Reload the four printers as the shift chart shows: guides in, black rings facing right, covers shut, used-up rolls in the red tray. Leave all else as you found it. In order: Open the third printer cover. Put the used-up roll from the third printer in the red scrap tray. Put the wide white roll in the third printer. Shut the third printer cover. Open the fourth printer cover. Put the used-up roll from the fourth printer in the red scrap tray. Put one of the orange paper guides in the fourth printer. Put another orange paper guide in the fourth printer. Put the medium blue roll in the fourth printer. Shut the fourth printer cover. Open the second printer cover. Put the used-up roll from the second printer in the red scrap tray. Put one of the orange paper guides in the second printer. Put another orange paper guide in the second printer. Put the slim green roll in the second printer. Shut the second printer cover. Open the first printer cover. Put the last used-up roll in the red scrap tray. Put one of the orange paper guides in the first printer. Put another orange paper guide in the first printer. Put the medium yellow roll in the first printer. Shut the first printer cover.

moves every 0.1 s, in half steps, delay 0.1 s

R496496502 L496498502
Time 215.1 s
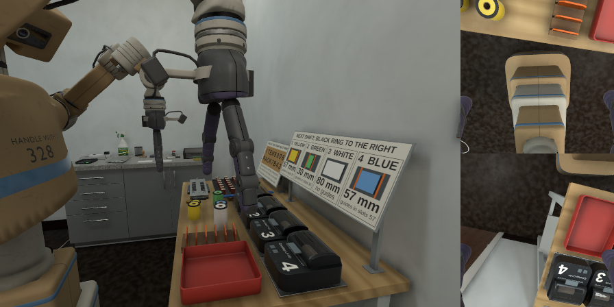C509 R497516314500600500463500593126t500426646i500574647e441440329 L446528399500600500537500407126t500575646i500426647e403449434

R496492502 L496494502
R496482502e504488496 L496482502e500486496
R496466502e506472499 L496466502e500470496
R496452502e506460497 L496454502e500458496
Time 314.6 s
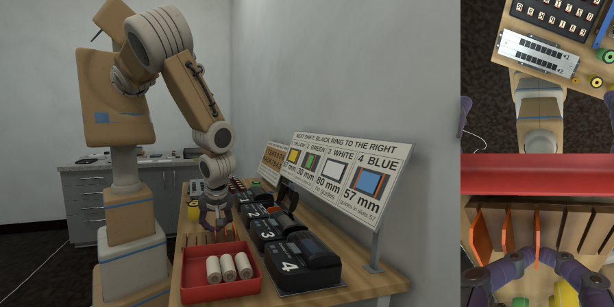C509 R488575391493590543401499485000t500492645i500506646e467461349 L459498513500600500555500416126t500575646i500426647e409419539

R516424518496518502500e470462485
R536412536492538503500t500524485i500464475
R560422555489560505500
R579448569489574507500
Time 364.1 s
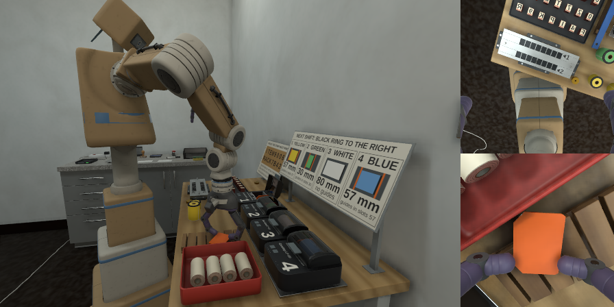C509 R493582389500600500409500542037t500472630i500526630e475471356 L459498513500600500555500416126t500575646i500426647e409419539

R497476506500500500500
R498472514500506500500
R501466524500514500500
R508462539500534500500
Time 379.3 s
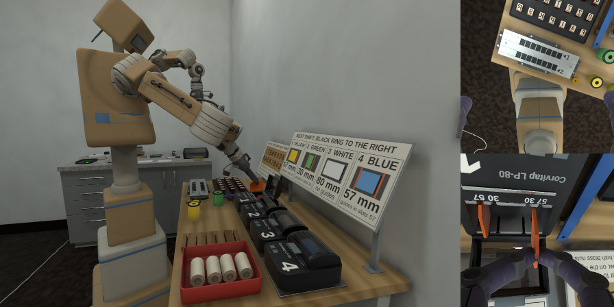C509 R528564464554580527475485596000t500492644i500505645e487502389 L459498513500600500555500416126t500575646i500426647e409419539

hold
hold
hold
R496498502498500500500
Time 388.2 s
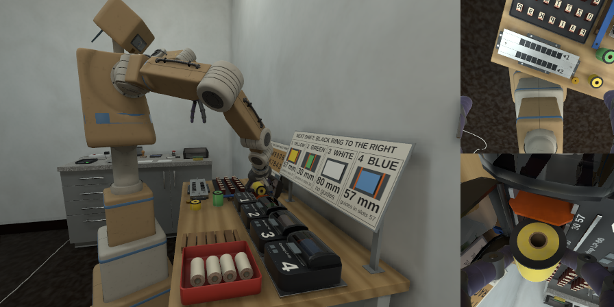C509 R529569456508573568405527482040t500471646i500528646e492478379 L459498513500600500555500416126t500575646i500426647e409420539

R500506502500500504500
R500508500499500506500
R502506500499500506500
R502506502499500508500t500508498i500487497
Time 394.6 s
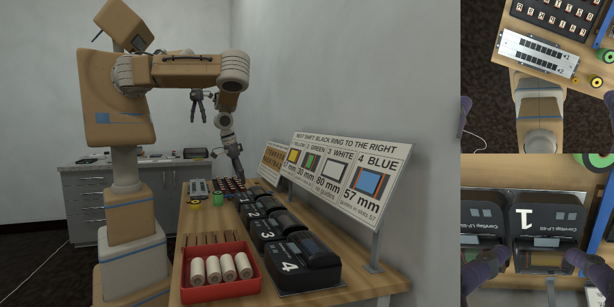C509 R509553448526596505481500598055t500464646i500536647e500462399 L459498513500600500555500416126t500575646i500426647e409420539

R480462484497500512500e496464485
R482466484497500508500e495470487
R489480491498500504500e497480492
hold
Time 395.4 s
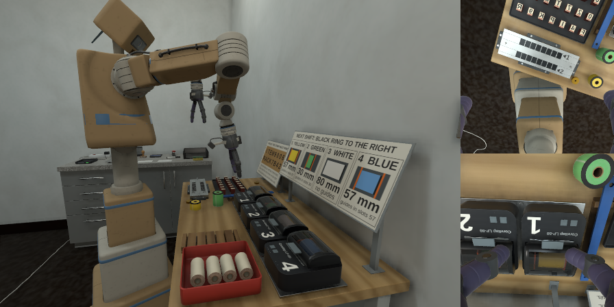C509 R506547445520598503481501598055t500464646i500536647e499456397 L459498513500600500555500416126t500575646i500426647e408420539

hold
hold
hold
hold
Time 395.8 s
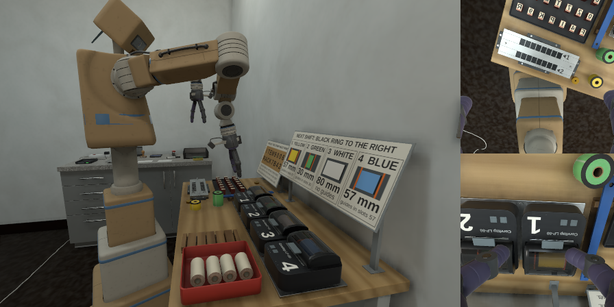C509 R506547445520598503481501598055t500464646i500536647e499456397 L459498513500600500555500416126t500575646i500426647e408420539

hold
hold
hold
hold
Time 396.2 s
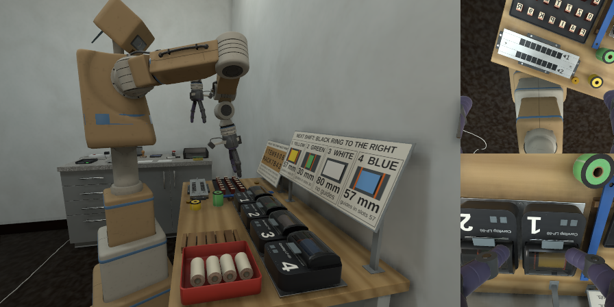C509 R506547445520598503481501598055t500464646i500536647e499456397 L459498513500600500555500416126t500575646i500426647e408420539

done
